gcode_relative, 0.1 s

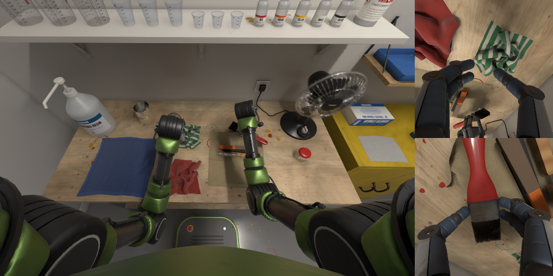R 598 -196 966, 0 -1 -100, -81 58 -1, 45, tips 0 -31 145, 12 31 147, -12 31 146. L 511 128 1042, 16 -5 -99, 95 26 14, 31, tips 0 24 145, 12 -23 146, -12 -23 146. Base. Head 0 58. Camera 103 0 1677, 53 0 -85, 0 -100 0

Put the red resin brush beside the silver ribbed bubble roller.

T1 G91 G1 X-8.6 Y7.1 Z0.1 A-0.2 B0.2 C2.9 S30.3
T2 G91 G1 X-0.4 Y1.6 Z0.0 A0.0 B0.0 C0.0 S31.0
